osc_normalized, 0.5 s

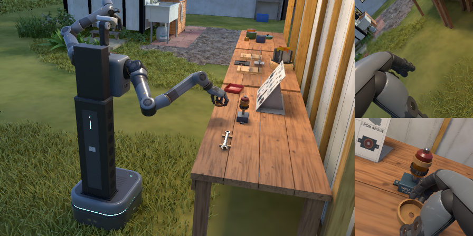R 133 -739 951, 33 -7 -94, -3 -100 7, 49, tips 16 13 123, 26 77 125, 6 78 124, -14 43 57. L 577 184 1253, 0 0 -100, -100 0 0, 96, tips 17 13 122, 29 -106 123, 6 -107 125, -18 -107 121. Base. Camera -1841 -1070 1719, 87 27 -41, 31 -95 4

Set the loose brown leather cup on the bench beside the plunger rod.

[0.595, -0.134, -0.259, 0.028, -0.012, 0.053, 0.29, 0.000, 0.000, 0.000, 0.000, 0.000, 0.000, 0.000, 0.000, 0.000, 0.000, 0.000, 0.000, 0.000, 0.000, 0.000, 0.000, 0.000, 0.000, -1.00, 0.000, 0.000, 0.000, 0.000, 0.000, 0.000, 0.000, 0.000, 0.000, 0.000, 0.000, 0.000, 0.000, 0.000, 0.000]
